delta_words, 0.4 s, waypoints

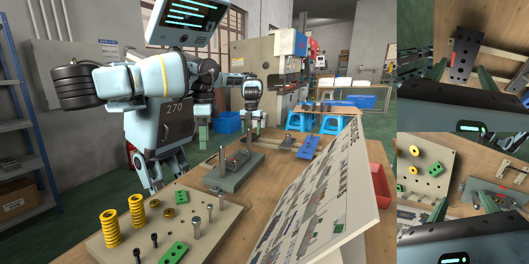R 8 204 590, -3 100 0, 11 0 99, 72. L 268 321 1041, 0 100 0, 81 0 -59, 72. Base. Camera 377, -2 28 96, 100 6 0

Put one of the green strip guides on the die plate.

R left 63 down 32 near 62 ccw 13 tipright 1 L right 0 tipaway 0
